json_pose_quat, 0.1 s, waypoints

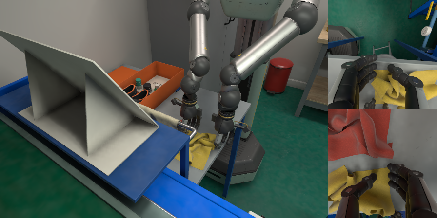R 634 0 22, 0 0 -100, -100 0 0, 24, tips 0 -21 145, 23 20 146, 0 20 147, -23 20 146. L 632 155 21, 0 -2 -100, 100 1 0, 24, tips 0 21 145, 23 -20 146, 0 -20 146, -23 -20 146. Base. Camera 1274 372 711, -62 -49 -61, -59 80 -5
{"right": {"position": [0.634, 0.000, 0.022], "rotation": [0.001, -0.706, 0.708, 0.000], "gripper": 0.024, "thumb": [0.000, -0.021, 0.145], "index": [0.023, 0.020, 0.146], "middle": [0.000, 0.020, 0.147], "ring": [-0.023, 0.020, 0.146]}, "left": {"position": [0.632, 0.155, 0.021], "rotation": [0.006, 0.705, 0.709, -0.005], "gripper": 0.024, "thumb": [0.000, 0.021, 0.145], "index": [0.023, -0.020, 0.146], "middle": [0.000, -0.020, 0.146], "ring": [-0.023, -0.020, 0.146]}, "base": [0.000, 0.000, 0.000]}

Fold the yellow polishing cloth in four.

{"right": {"position": [0.633, 0.000, 0.018], "gripper": 0.023, "thumb": [0.000, -0.021, 0.144], "index": [0.023, 0.021, 0.146], "ring": [-0.023, 0.021, 0.146]}, "left": {"position": [0.632, 0.155, 0.017], "rotation": [0.003, 0.705, 0.710, -0.005], "thumb": [0.000, 0.022, 0.145]}, "base": [0.000, 0.000, 0.001]}
